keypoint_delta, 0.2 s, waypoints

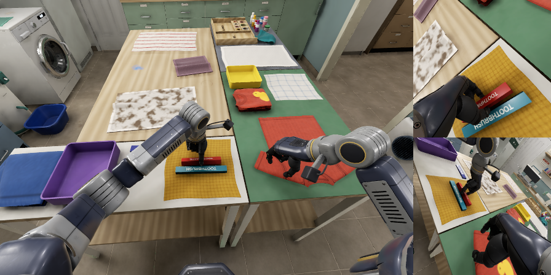R 219 495 301, 0 100 0, -61 0 79, 28, tips 15 17 124, 15 76 125, 7 44 74, -10 40 66, -22 39 59. L -21 596 396, 1 90 -44, 4 -44 -90, 10, tips 16 -30 124, 16 -63 125, 7 -46 63, -10 -43 56, -22 -42 51. Base. Camera 620, 0 76 65, 100 0 0

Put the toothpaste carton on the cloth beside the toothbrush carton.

R500500500497500504503500496t500500500i500500500m500500500r500500500l500500500 L499500500500505509501496491t500497500i501503500m500501501r500500500l500500500
